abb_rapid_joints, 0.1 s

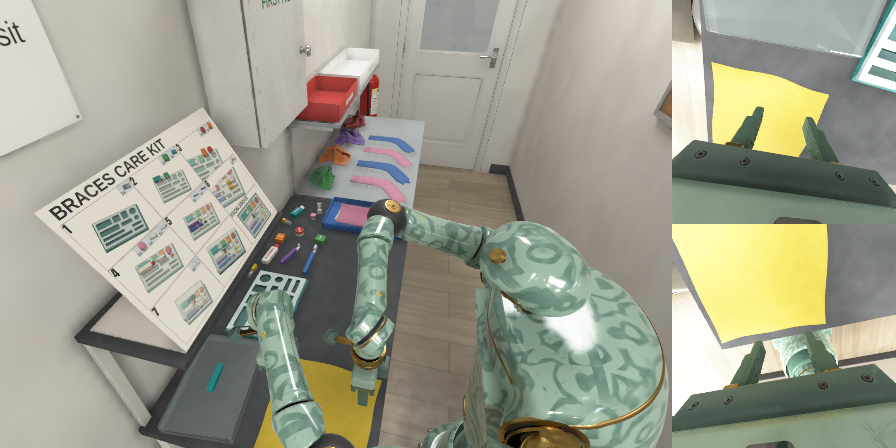R joints 123 0 -100 101 -101 93 -110, 402 69 118, -1 -1 -100, 0 -100 1, 55. L joints 105 16 -82 74 129 -119 99, 598 70 119, -2 -2 -100, 2 -100 2, 55. Torso joints 194. Base. Camera 368 492 887, 19 -78 -60, -97 -24 0
T_ROB_R: MoveAbsJ [123.2,-0.1,-99.9,100.9,-101.1,93.0,-110.5], vmax, fine, tool0;
T_ROB_R: g_MoveTo 55.3;
T_ROB_L: MoveAbsJ [104.9,16.1,-82.2,73.7,129.3,-119.1,98.9], vmax, fine, tool0;
T_ROB_L: g_MoveTo 55.5;
Set_torso [194.4];
Set_base [0.0,0.0,0.0];

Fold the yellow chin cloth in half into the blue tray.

T_ROB_R: MoveAbsJ [120.7,-3.4,-101.6,97.8,-102.5,91.2,-109.4], vmax, fine, tool0;
T_ROB_L: MoveAbsJ [102.0,18.0,-81.9,74.8,125.9,-117.1,96.6], vmax, fine, tool0;
Set_base [0.1,0.1,0.0];
